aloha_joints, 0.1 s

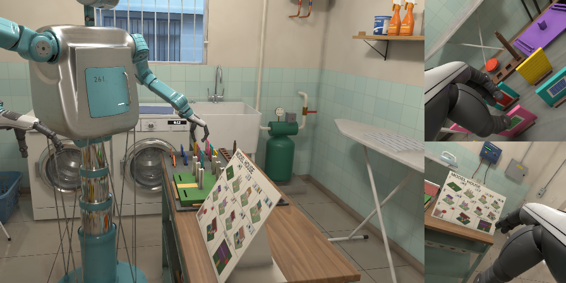R joints -1 113 -49 108 -144 -34 -121, 337 -431 1129, 16 36 -92, 88 38 30, 96, tips 15 -12 123, 21 106 124, 4 106 125. L joints -55 40 22 118 7 -49 69, 193 516 934, 0 0 -100, -69 -73 0, 26, tips 15 -28 124, 24 -68 125, 6 -69 124. Torso joints 494. Base. Camera 1279 -980 1450, -53 80 -27, 83 56 4
[-0.960, 0.702, 0.390, 2.060, 0.124, -0.860, 1.206, 0.27, 0.015, -0.028, 0.124, 0.024, -0.068, 0.125, 0.006, -0.069, 0.124, -0.023, 1.980, -0.854, 1.883, -2.506, -0.595, -2.108, 1.00, 0.015, -0.012, 0.123, 0.021, 0.106, 0.124, 0.004, 0.106, 0.125, 0.494, 0.000, 0.000, 0.000]

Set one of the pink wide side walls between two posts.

[-0.969, 0.694, 0.395, 2.006, 0.124, -0.799, 1.196, 0.31, 0.015, -0.025, 0.125, 0.024, -0.070, 0.125, 0.006, -0.070, 0.125, -0.024, 1.980, -0.854, 1.883, -2.506, -0.594, -2.108, 1.00, 0.015, -0.012, 0.123, 0.021, 0.106, 0.124, 0.004, 0.106, 0.125, 0.494, 0.000, 0.000, 0.000]
